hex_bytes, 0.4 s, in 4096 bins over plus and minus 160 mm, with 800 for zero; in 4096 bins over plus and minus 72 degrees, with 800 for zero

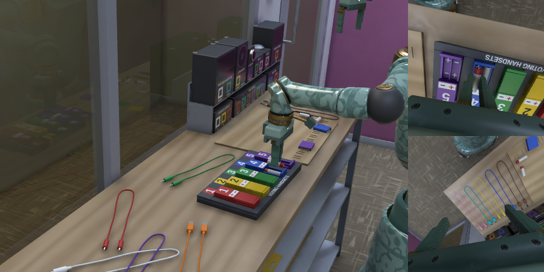R 575 445 2094, 0 100 0, -76 0 -65, 110. L 238 699 1434, 0 100 0, -48 0 -88, 13. Base. Camera 1555, 2 40 92, 100 -4 0

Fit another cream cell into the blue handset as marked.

8008008008008008000007FD7FB89A8008017F2EDC800800800
